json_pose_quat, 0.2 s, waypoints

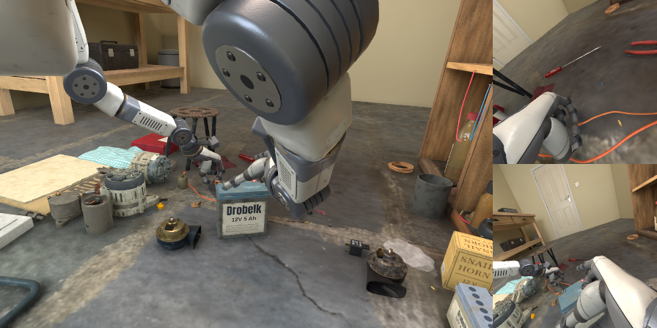R 374 30 201, -33 81 -48, 85 48 22, 72, tips 15 -12 123, 16 105 124, 6 43 74, -10 40 66, -21 39 60. L 417 337 25, 6 -8 -100, -84 -54 -1, 0, tips 17 -37 106, 22 -53 108, 7 -45 63, -10 -43 56, -22 -42 51. Camera 116 -474 441, 43 83 -37, 89 -44 4
{"right": {"position": [0.374, 0.030, 0.201], "rotation": [0.384, -0.385, -0.769, -0.337], "gripper": 0.072, "thumb": [0.015, -0.012, 0.123], "index": [0.016, 0.105, 0.124], "middle": [0.006, 0.043, 0.074], "ring": [-0.010, 0.040, 0.066], "little": [-0.021, 0.039, 0.060]}, "left": {"position": [0.417, 0.337, 0.025], "rotation": [0.019, 0.877, -0.477, 0.046], "gripper": 0.000, "thumb": [0.017, -0.037, 0.106], "index": [0.022, -0.053, 0.108], "middle": [0.007, -0.045, 0.063], "ring": [-0.010, -0.043, 0.056], "little": [-0.022, -0.042, 0.051]}}

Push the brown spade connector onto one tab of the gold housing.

{"right": {"position": [0.372, 0.032, 0.201], "rotation": [0.382, -0.383, -0.770, -0.336], "gripper": 0.059, "thumb": [0.015, 0.000, 0.124], "index": [0.016, 0.094, 0.125], "ring": [-0.010, 0.041, 0.067]}, "left": {"position": [0.418, 0.334, 0.036], "rotation": [0.022, 0.876, -0.479, 0.045], "thumb": [0.020, -0.045, 0.102], "index": [0.020, -0.045, 0.102], "little": [-0.021, -0.041, 0.052]}}
